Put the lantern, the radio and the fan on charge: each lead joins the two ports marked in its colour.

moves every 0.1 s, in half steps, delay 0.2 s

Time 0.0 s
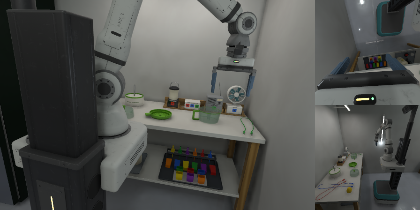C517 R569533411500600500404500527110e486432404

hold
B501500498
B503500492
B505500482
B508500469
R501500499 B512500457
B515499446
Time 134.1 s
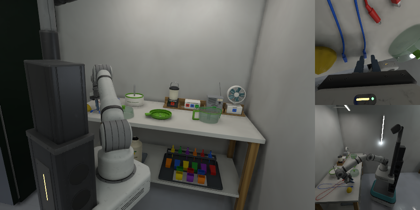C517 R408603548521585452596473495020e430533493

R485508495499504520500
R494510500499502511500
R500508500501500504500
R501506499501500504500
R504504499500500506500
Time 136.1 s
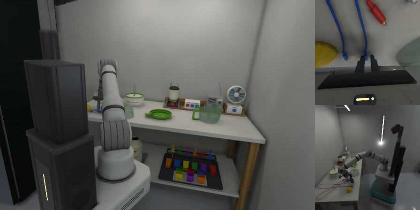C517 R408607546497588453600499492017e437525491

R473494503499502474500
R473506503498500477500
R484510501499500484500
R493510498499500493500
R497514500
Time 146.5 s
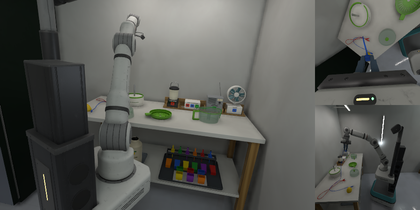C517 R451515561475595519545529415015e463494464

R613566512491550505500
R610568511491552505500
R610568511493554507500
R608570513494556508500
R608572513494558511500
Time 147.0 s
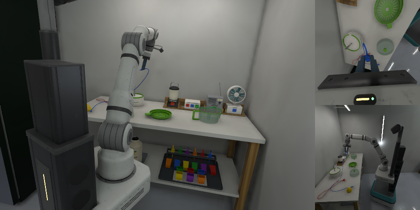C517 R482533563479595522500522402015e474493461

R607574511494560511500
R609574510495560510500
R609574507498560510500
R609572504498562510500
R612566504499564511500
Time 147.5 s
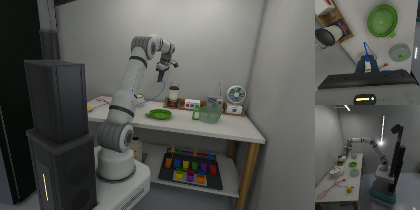C517 R512553566482594528446514417015e485496464

R614560507504564510500
R617552510507564510500
R617544510509566510500
R618536512514566509500
R617534513515564508500
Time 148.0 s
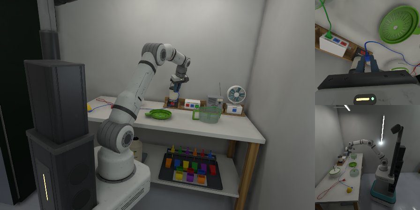C517 R543569568492592538408507463015e497503467

R611536516515560508500
R599540521515552508500
R565540527510532505500
R532536533504514502500
R510522523
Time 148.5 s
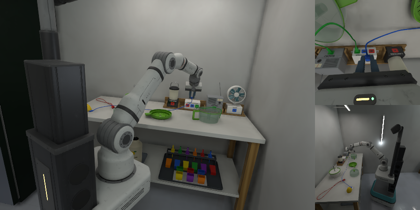C517 R572580571508586550401500516015e509512470

hold
hold
hold
hold
hold
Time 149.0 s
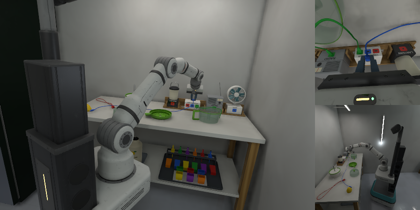C517 R574584575510586550402500519015e512517474

hold
hold
hold
R497534500
R499564501500502500500
R500568508
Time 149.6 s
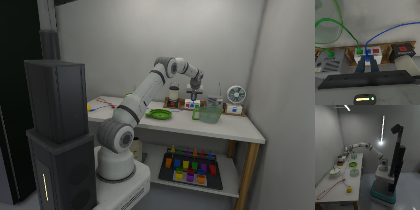C517 R574584575510586550402500519015e512517474

R502546514
R502528517
R503516516
R504506513
R502504511
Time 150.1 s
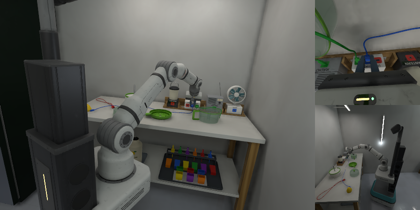C517 R574597578510586550402500520015e514523477

R502502511503502500500
R502500511
R501500510
hold
hold
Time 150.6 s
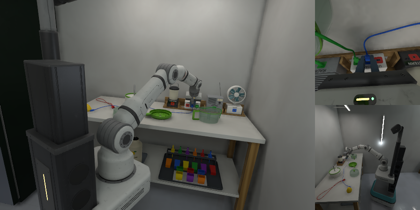C517 R575598581510586550402500521015e515526479

hold
hold
R501500513504498499500
R502500517
R503500521
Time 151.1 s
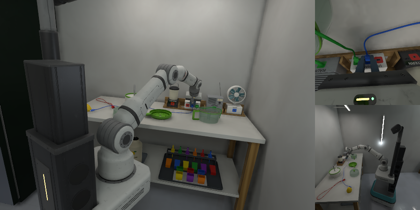C517 R575598581510586550402500521015e515526480

R503500521
hold
hold
R503500521
R504500523
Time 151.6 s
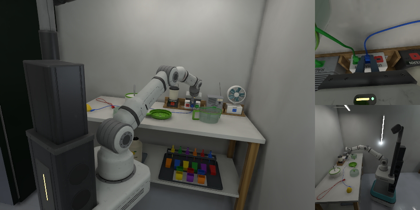C517 R575598582510586550402500520015e515529481

hold
hold
R502500511506502497500
R500498503504502499500
R499498499
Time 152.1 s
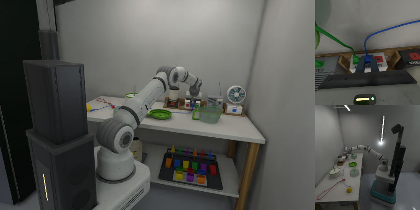C517 R575598582509587549402499520015e515529481

R499498499501500499500
hold
hold
hold
R500498500500500500512
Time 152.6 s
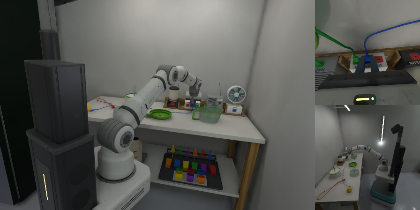C517 R575599582511586550402500521015e515527480

R499500501
hold
hold
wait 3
R486468491500494500489
R466442483497488500500
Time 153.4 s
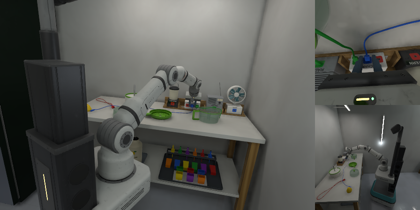C517 R575599582511586550402500521027e515527480

R423446483492470497500
R386476493488454495500
R364492496488446495500
R360494491489442494500
R360496491490440495500
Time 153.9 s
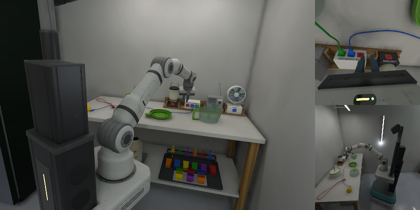C517 R556590580500589546400503495016e508518477

R361498496489442497500
R361500498492442497500
R361502498493440498500
R363500500493440498500
R362500503493442498500
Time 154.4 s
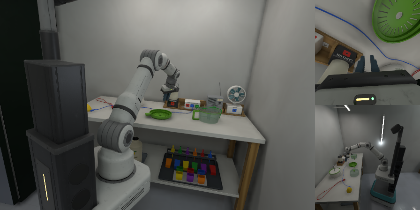C517 R519589579482593534418505443016e494510477

R363502500494442500500
R364502493494440500500
R366500486496440501500
R365498482496440501500
R367498477497440503500
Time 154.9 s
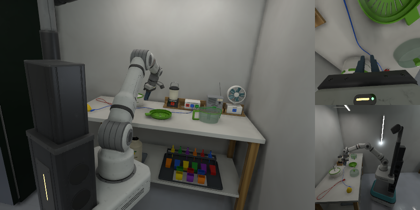C517 R482589579470594514461502408016e481511482

R368498473496440504500
R368498473497438506500
R368500476497438506500
R367504480495440507500
R368508485497440508500
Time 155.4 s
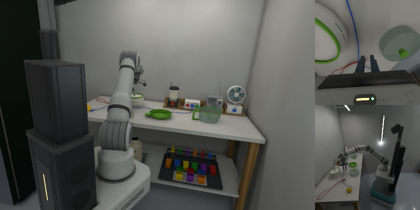C517 R446589573465593493517499402016e466513486

R369512486495440510500
R371514482495440510500
R375522478495442510500
R385526471495448510500
R422536473495466507500
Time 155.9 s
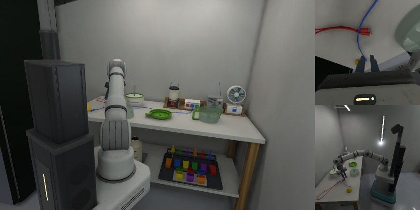C517 R410592569470590470568498427016e448527495

R459542481498484504500
R486528491
R496510496
R500500500500500500500
hold
